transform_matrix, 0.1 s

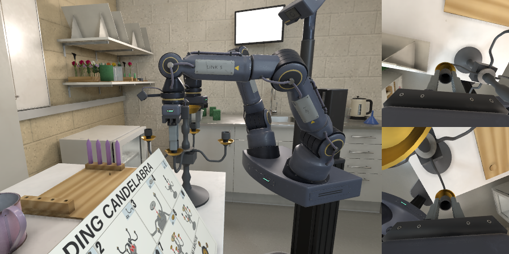R 460 -61 1149, 0 0 -100, 71 -71 0, 28. L 595 188 1147, 0 0 -100, -34 -94 0, 28. Base. Camera 724 815 1330, -27 -94 -20, -96 28 -1
right matrix: 0.707 0.707 -0.001 0.460 0.707 -0.707 0.004 -0.061 0.002 -0.004 -1.000 1.149; gripper: 0.028
left matrix: 0.941 -0.340 0.002 0.595 -0.340 -0.941 0.004 0.188 0.001 -0.004 -1.000 1.147; gripper: 0.028
base: 0.000 0.000 0.000

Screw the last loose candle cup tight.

right matrix: 0.948 0.317 0.000 0.459 0.317 -0.948 0.004 -0.061 0.001 -0.004 -1.000 1.150; gripper: 0.020
left matrix: 0.751 -0.661 0.002 0.595 -0.661 -0.751 0.002 0.188 0.000 -0.003 -1.000 1.147; gripper: 0.018
